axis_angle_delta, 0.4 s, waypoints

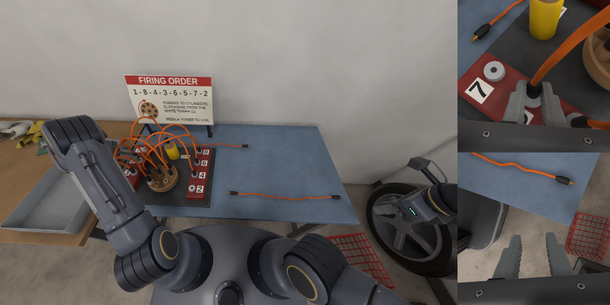R 210 -447 243, 18 8 -98, 42 -91 0, 28. L 458 486 99, 37 -61 -70, -87 -50 -2, 16. Base. Head 3 53. Camera 45 4 700, 60 3 -80, 5 -100 0

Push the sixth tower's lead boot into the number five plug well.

right position: 0.0 0.0 0.0; rotation: 0.96 0.27 0.00 0.1
left position: 0.0 0.0 -1.6; rotation: 0.39 0.02 0.92 0.1; gripper: 0.0
base: 0.0 0.0 0.0
